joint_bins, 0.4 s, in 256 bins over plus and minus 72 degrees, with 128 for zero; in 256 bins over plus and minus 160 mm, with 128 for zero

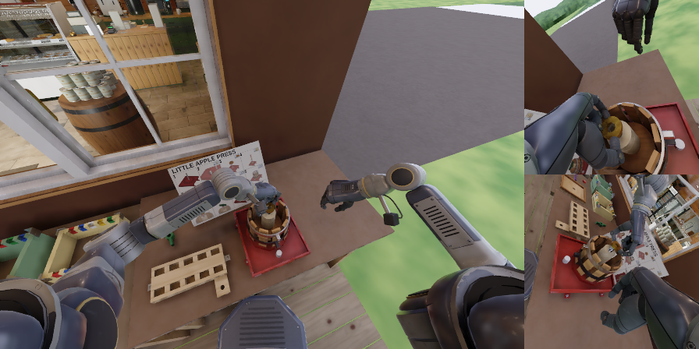R joints 81 60 -86 105 89 -75 -59, 408 -246 271, 10 -2 -99, 26 97 1, 14, tips 15 26 124, 15 67 125, 7 43 74, -10 40 66, -22 39 60. L joints 32 49 -83 99 51 -62 15, 432 -36 232, -14 -12 -98, -66 75 0, 21, tips 17 -22 107, 17 -71 108, 6 -45 65, -10 -42 58, -22 -41 53. Torso joints 723. Base. Camera 111 -3 801, 65 -2 -76, -2 -100 0

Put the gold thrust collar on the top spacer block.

128 128 128 128 128 128 128 37 128 128 128 128 128 128 128 128 128 128 128 128 128 128 128 130 123 125 124 127 133 124 15 128 128 128 129 129 127 128 128 128 128 128 128 128 127 127 128 128 128 128
